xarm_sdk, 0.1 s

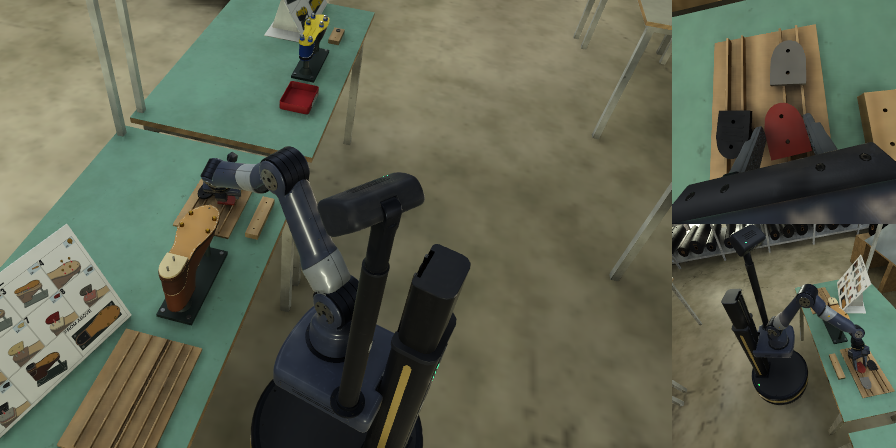R 590 -237 34, 22 -47 -85, -90 -43 0, 53. Base. Camera -262 831 1318, 28 -64 -72, -88 -48 8
arm.set_servo_cartesian([589.9, -236.9, 34.5, 179.7, -31.4, -64.3])
arm.set_gripper_position(407)
base.move(0.0, 0.0, 0.0)

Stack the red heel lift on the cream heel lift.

arm.set_servo_cartesian([590.7, -236.9, 39.7, 179.8, -31.5, -64.3])
arm.set_gripper_position(369)
base.move(0.1, -0.1, 0.0)
